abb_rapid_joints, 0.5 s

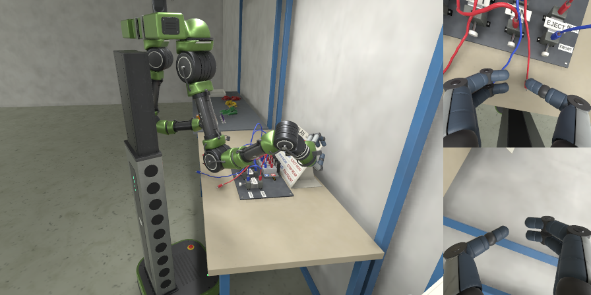R joints 75 13 114 40 -100 -80, 403 -612 417, 97 18 -16, 8 42 91, 24, tips 0 -21 130, 12 20 130, -12 20 131. L joints -40 -21 120 34 -65 102, 325 -40 146, 33 -15 -93, -27 -96 6, 24, tips 0 21 130, 12 -20 131, -12 -19 131. Torso joints 796. Base. Camera -362 -1148 804, 47 78 -40, 86 -52 0
T_ROB_R: MoveAbsJ [74.6,12.8,114.5,40.2,-100.5,-80.2], vmax, fine, tool0;
T_ROB_R: g_MoveTo 23.9;
T_ROB_R: Set_thumb [0.0,-21.2,129.6];
T_ROB_R: Set_index [11.5,19.8,130.5];
T_ROB_R: Set_middle [-11.5,19.9,130.7];
T_ROB_L: MoveAbsJ [-39.9,-20.8,119.6,34.4,-64.6,101.8], vmax, fine, tool0;
T_ROB_L: g_MoveTo 23.7;
T_ROB_L: Set_thumb [0.0,21.1,129.6];
T_ROB_L: Set_index [11.5,-19.9,130.8];
T_ROB_L: Set_middle [-11.5,-19.5,130.9];
Set_torso [796.5];
Set_base [0.0,0.0,0.0];

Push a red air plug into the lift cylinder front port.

T_ROB_R: MoveAbsJ [74.6,12.8,114.6,40.2,-100.5,-80.1], vmax, fine, tool0;
T_ROB_R: g_MoveTo 24.2;
T_ROB_R: Set_thumb [0.0,-21.5,129.1];
T_ROB_R: Set_index [11.5,19.9,130.4];
T_ROB_R: Set_middle [-11.5,20.3,130.4];
T_ROB_L: MoveAbsJ [-44.6,-8.3,102.3,33.2,-71.3,121.1], vmax, fine, tool0;
T_ROB_L: Set_thumb [0.0,21.2,129.5];
T_ROB_L: Set_index [11.5,-19.5,130.6];
T_ROB_L: Set_middle [-11.5,-19.6,130.8];
Set_base [0.0,-0.3,0.0];
